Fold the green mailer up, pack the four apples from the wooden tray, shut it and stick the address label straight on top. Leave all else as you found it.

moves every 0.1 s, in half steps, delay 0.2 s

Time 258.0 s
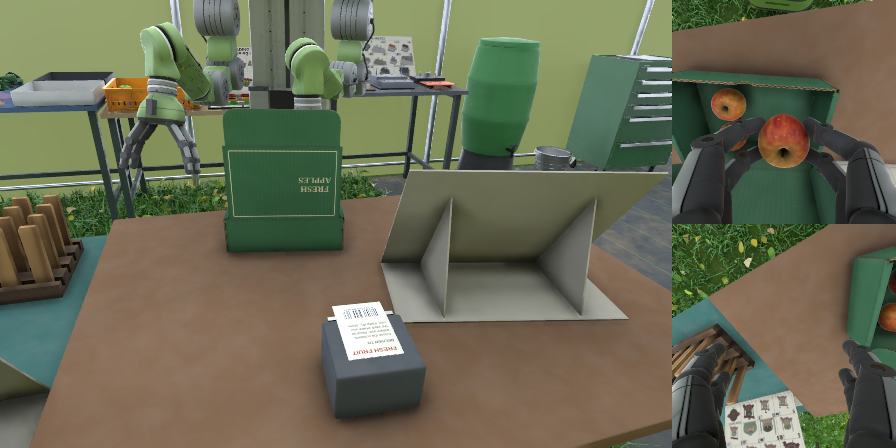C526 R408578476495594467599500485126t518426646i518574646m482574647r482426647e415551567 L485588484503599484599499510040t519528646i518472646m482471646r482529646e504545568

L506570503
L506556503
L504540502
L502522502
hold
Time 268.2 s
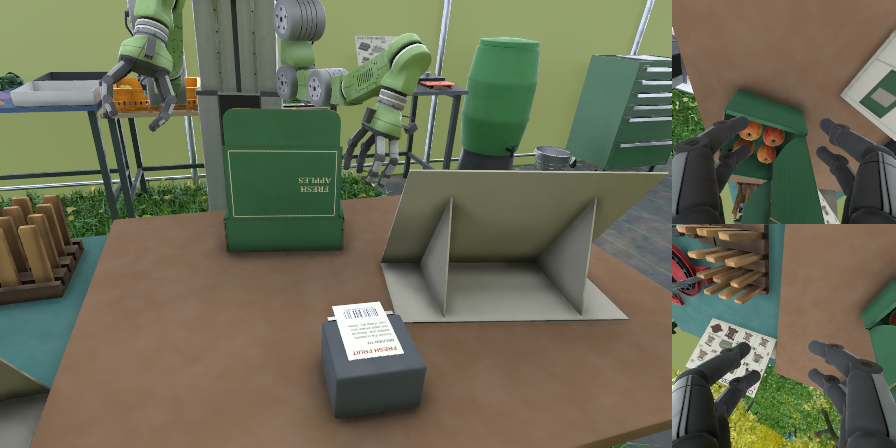C526 R412545456487583446583539540058t518458647i518532647m482533647r482467647e396547540 L517581478468594489532500405078t519547646i518453647m482453647r482548647e497545547

R562468518494472517500t500503500i500494499m500494499r500506499e534494498 L487510506
R562468518492472517500t500510498i500482495m500483495r500518495e534492502
R564466516492472517500t500504500i500499500m500500499r500500499e534492502
R562468516492472515500t500508499i500494499m500495499r500506499
R562470516494472515500t500499501i500509502m500509502r500491502
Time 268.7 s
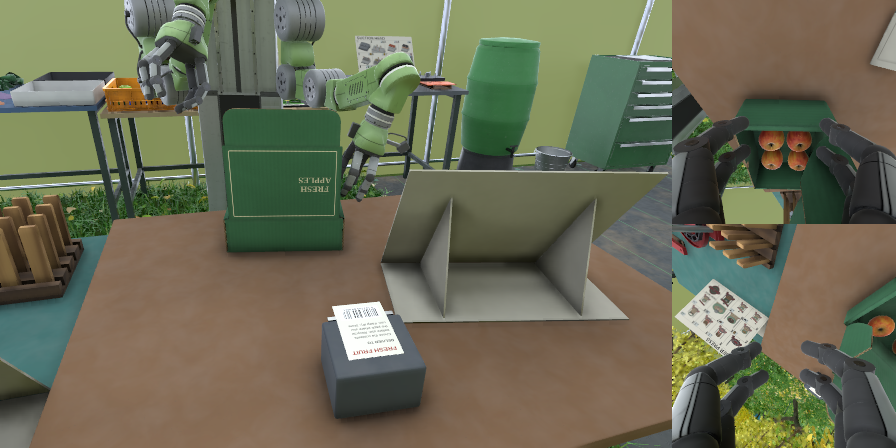C526 R429536460489577438563554556033t518471646i518520645m482520645r482480645e405544540 L512587479466594497508500400078t519547646i518453647m482453647r482548647e496545547

R561472514494472515500
R561476510492474515500
R562486504492474515500t500499500
R563498496492472515500
R562512488492472517500
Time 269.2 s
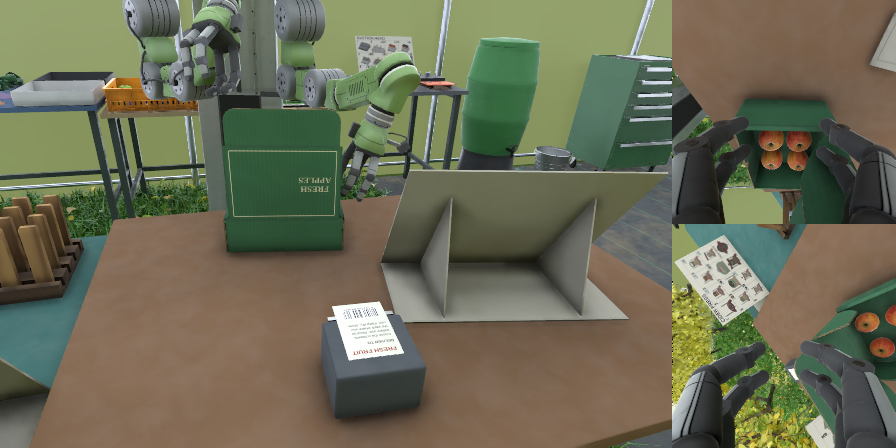C526 R446529463494572431539565565039t518472647i518527646m482527646r482473646e414543540 L512587479466594497508500400078t519547646i518453647m482453647r482548647e496545547

R561518482492472517500
R561522480492472515500
R561524480492472515500
R561524480492472515500
R557522481492472515500
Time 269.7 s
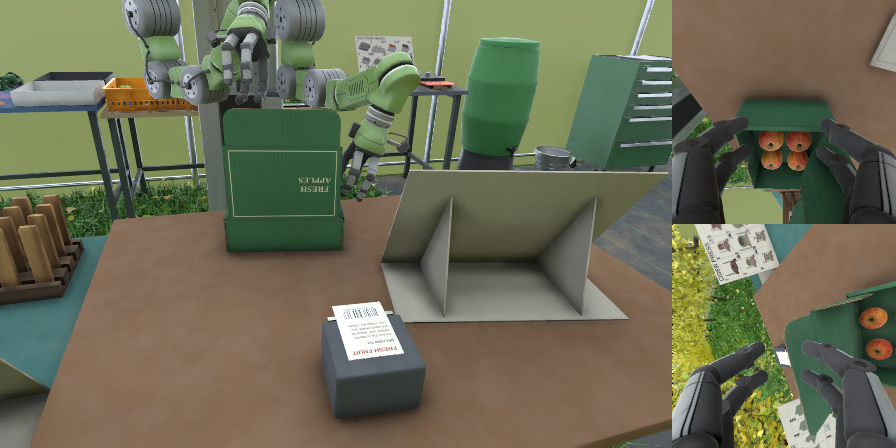C526 R463533458501567426511573567040t518472647i518528646m482527646r482473646e421545539 L512587479466594497509500400078t519547646i518453647m482453647r482548647e496545547

R536514488495482509500
hold
hold
hold
hold
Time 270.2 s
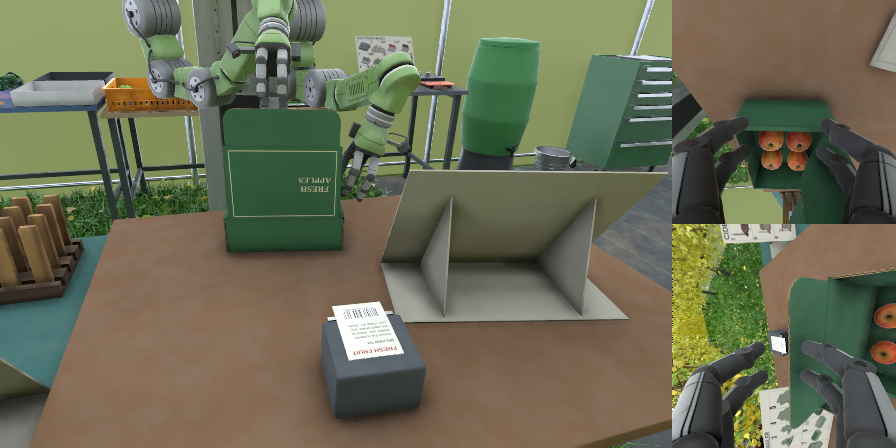C526 R473537454506565424494576565040t518472647i518528646m482527646r482473646e423546539 L512587479466594497509500400078t519547646i518453647m482453647r482548647e496545547

hold
hold
R496498501
hold
R496498501
hold
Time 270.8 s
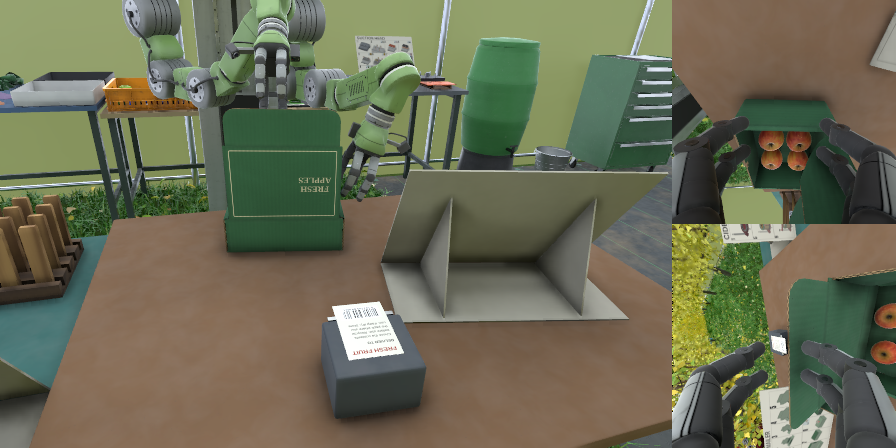C526 R473537454506565424495576564040t518472647i518528646m482527646r482473646e423546539 L512587479466594497509500400078t519547646i518453647m482453647r482548647e496545547

hold
R498516502 L500528502
R499532504 L500556500500502500500e500526500
R500542502 L500556502e499518504
R498538502 L500532502
R498524502 L498514502
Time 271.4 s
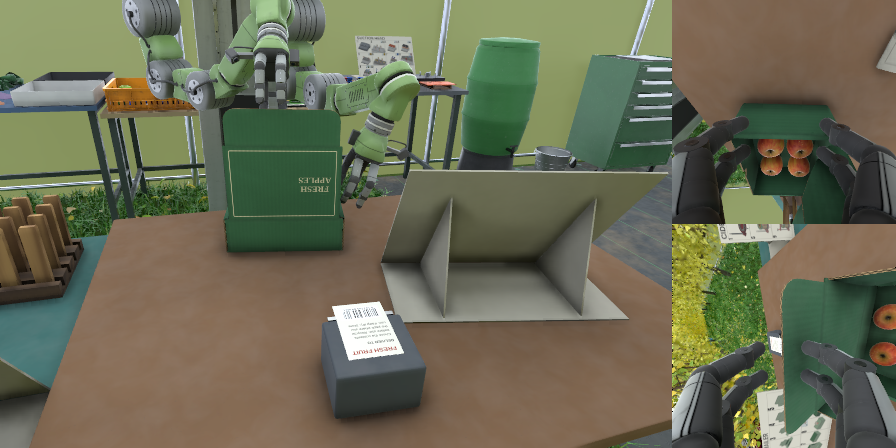C526 R473541454506565424495576564040t518472647i518528646m482527646r482473646e421549540 L512594479466594498508500400078t519547646i518453647m482452647r482548647e496549547

hold
hold
hold
hold
Lm500501501r500501501
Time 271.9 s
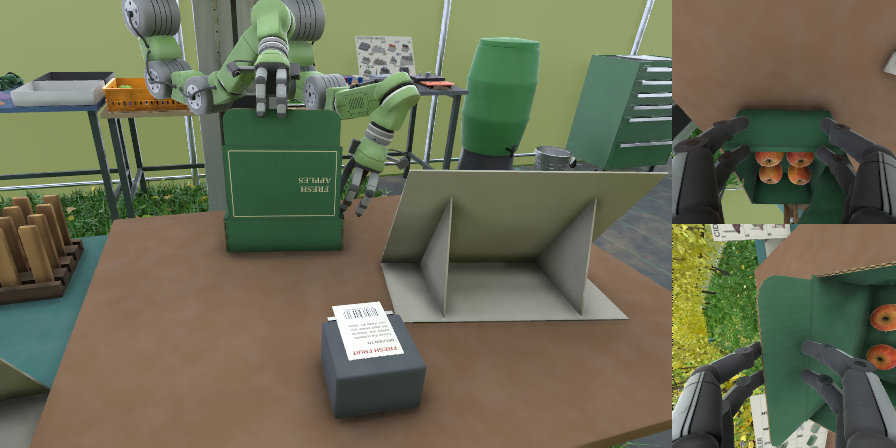C526 R473546454506565424495576564040t518472647i518528646m482527646r482473646e421551540 L513596479465594497508500400078t519547646i518453647m482452646r482547646e496549547

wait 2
R498498500t500505500i500496500m500496500r500504500 Lm500502501
R498496500 L496512503r500502501
R499492504498500500500t500505500i500496500m500496500r500504500
R499490510496500499500t500505500i500496500m500496500r500504500
R498490514492500499500t500505500i500496500m500496500r500504500
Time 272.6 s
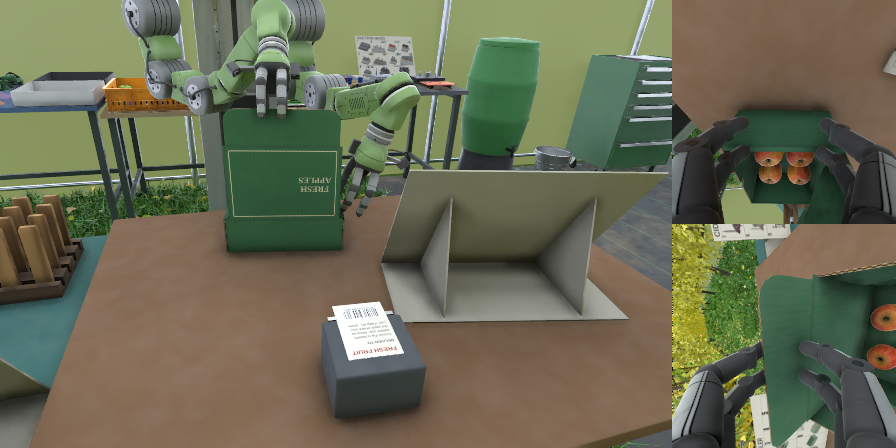C526 R473545455506564423495577564031t518477647i518524646m482524646r482476646e421551541 L513596479465594497508499400078t519547646i518453647m482452646r482547647e496549547

R498490516490500499500t500505500i500496500m500496500r500504500
R498494518488500498500t500505500i500496500m500496500r500504500 Lm500502502r500503501
R497498520486500498500t500505500i500496500m500496500r500504500 Lm500503502
R497500524484500500500t500505500i500496500m500496500r500504500
R497502524482502500500t500499500i500496500m500496500r500504500
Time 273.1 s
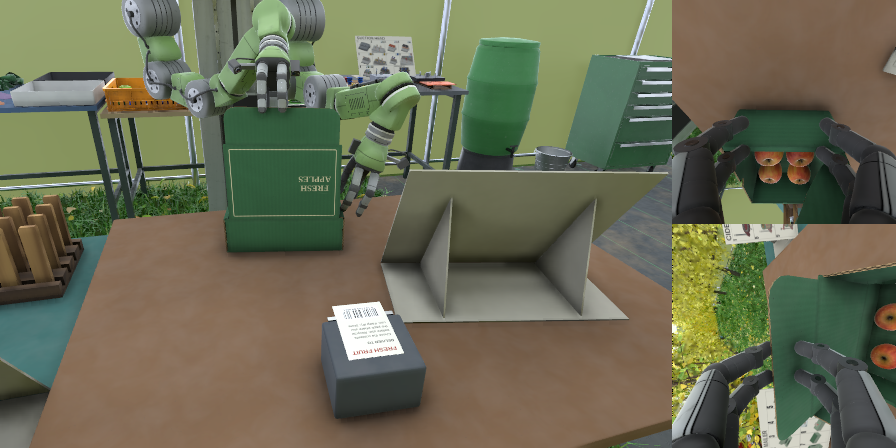C526 R473543459507557418496582557019t518484647i518519646m482519646r482481646e419555545 L513596479465594497508499400078t519547646i518453647m482452647r482547647e496549547

R497506520482502498500t500499499i500496500m500496500r500504500 Lr500503500
R498512518482500498500t500499499i500496500m500501500r500504500
R496518516480500499500i500496500r500499500
R497524512480500499500t500504499i500497499m500496499r500504499 Lm500503500
R498532504480500499500t500512496i500490496m500486495r500514494 Lr500503500
